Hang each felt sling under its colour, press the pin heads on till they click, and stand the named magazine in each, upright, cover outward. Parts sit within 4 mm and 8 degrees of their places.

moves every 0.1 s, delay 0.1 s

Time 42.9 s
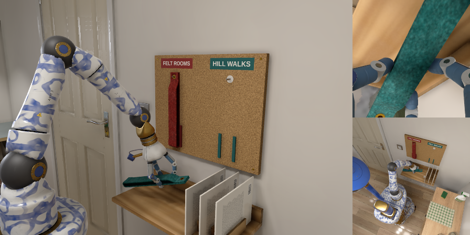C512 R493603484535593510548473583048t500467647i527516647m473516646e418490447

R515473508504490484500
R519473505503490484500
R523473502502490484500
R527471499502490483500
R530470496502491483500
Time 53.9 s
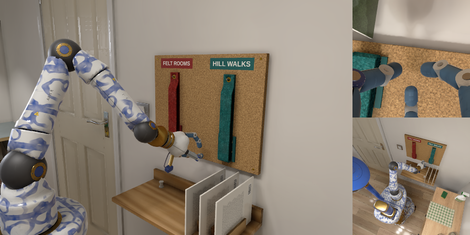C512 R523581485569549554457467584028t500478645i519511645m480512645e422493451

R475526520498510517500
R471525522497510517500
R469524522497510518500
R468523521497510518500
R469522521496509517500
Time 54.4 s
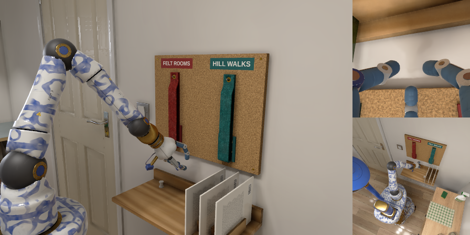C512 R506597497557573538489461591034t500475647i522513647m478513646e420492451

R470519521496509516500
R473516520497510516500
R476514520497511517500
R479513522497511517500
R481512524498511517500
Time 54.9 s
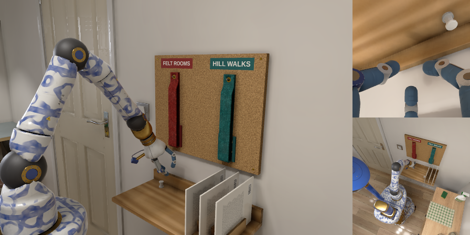C512 R492606507539589523517468593034t500475647i522513647m478513646e432494447

R484512525499511517500
R488513525499510516500
R492515525500508514500
R497518520500506510500
R500518515501503506500
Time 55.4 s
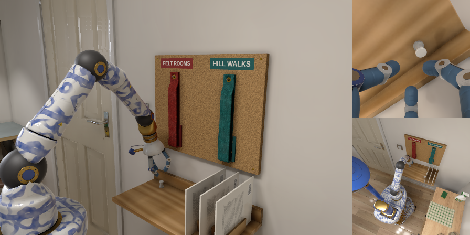C512 R485613518518597516540478589034t500475647i522513647m478513646e441502453

R501512508501501503500
hold
R500500500
hold
R501502501
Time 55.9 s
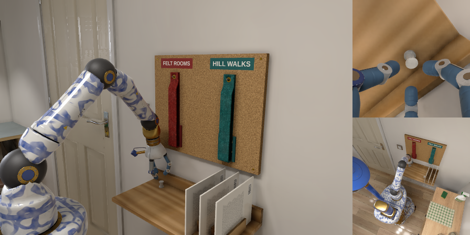C512 R484618523512598516544480588034t500475647i522513647m478513646e446507456

R504510503
R506519505
R505522505
R503519503
R501516500
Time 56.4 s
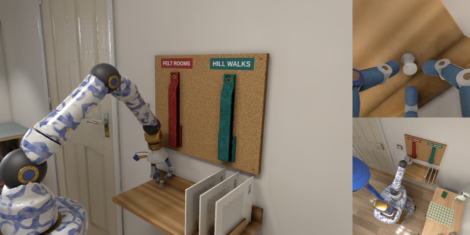C512 R486626525512598516544480588034t500475647i522513647m478513646e449512460

R500515500
R500509500
hold
hold
hold
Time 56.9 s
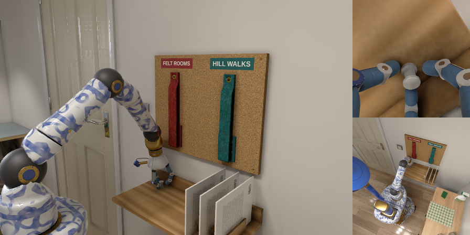C512 R487631525513598516544480588034t500475647i522513647m478513646e450514462

hold
Rt500506500i495497500m505497500
Rt500512500i490494500m509495500
Rt500512500i489494500m510494500
Rt500504498i495497498m505497498
Rt500510495i487492493m514492493
Rt500501500i499499500m501500500
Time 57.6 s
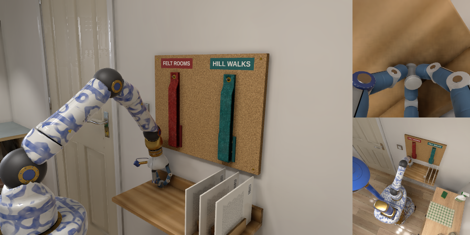C512 R487630525513598516544480588012t500486646i512507646m487507646e450514462

Rt500508497i490495495m509495496
Rt500516492i480489488m519489488
Rt500520488i475486481m525486482
Rt500519489i476487483m524486483
Rt500518490i478487484m523487484
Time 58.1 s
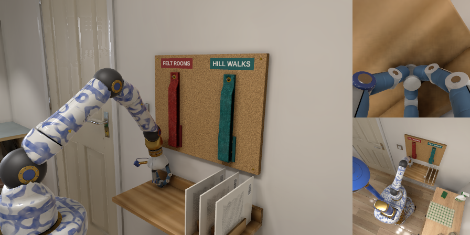C512 R487630525513598516544480588008t500489646i510506645m489506646e450514462

Rt500517490i478488484m522487484
Ri478488485
Rm522488485
Ri479488485
R499494499
R498482498
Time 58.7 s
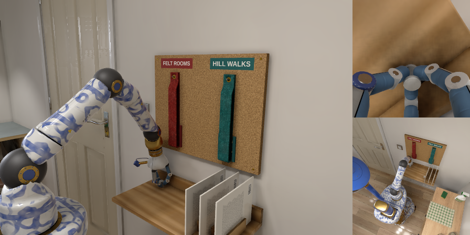C512 R487630525513598516544480588008t500489645i510506645m489506646e450514462

R495468494500500499500
R491457488501500499500
R489451484504501496500
R490451482508501493500
R492453483511500490500
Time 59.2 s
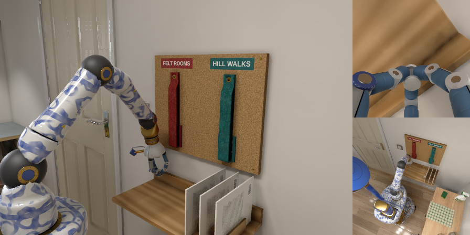C512 R484613520516597519543476587008t500489645i510506645m489506646e442502453

R497456485513500488500
R500457489514500488500
R502457492514500488500
R504455494515500487500t500516491i479489486
R505454496515500487500
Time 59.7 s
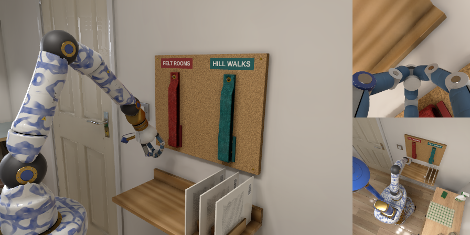C512 R483587514537582543534445576008t500489645i510506645m489506645e419486432

R505452496514500487500
R505451495514500487500
R504451494514500487500
R503452492514500487500
R502453492514500487500
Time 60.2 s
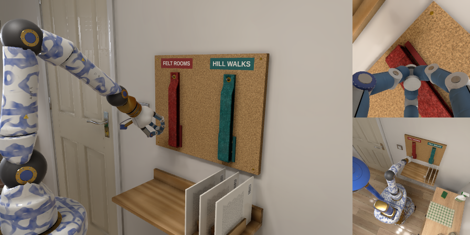C512 R486561512554557562518421558008t500489646i510506645m489506645e404483420

R502453492514500487500
R503454493515500487500
R504455494515500487500
R505455496515500487500
R506455498515499487500
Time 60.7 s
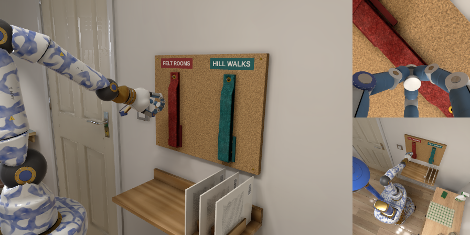C512 R487538508563529572500407537008t500489646i510506645m489506645e395483413

R507457500515499487500
R509460502514499488500
R511468505511500490500
R512479508507500493500
R509489507504500496500
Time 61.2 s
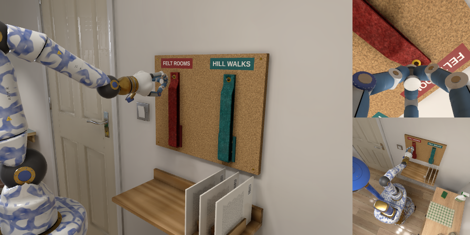C512 R492514509565495576478403512008t500489646i510506645m489506645e396483414

R504496504i479490486m521487485
R501499501
hold
hold
R501500501
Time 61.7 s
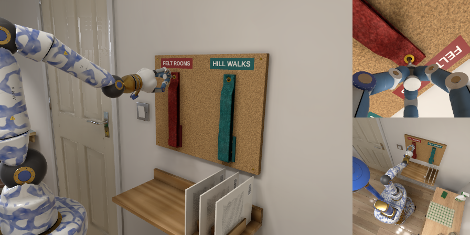C512 R494512511565492576476403510008t500489646i510506645m489506646e397483415

R502500503
R503501504500499500500
R503501504
R504500504
R504500504
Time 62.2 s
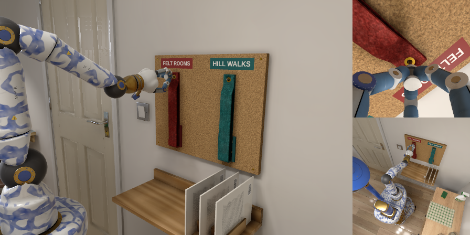C512 R495513512564492576476403510008t500489646i510506645m489506646e399483416

R503500504
R503500504
R503500504m522488484
R504500504
R504500504
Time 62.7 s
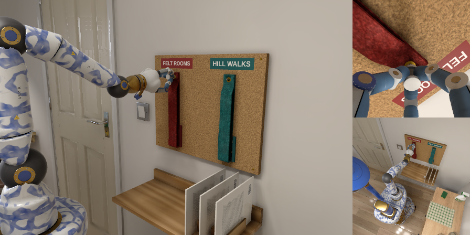C512 R497513515564492576476403510008t500489646i510506645m489506645e402483418

R504500504
R503500504
R503500504
R504500504
R505500505t500517490i478489486m523488484
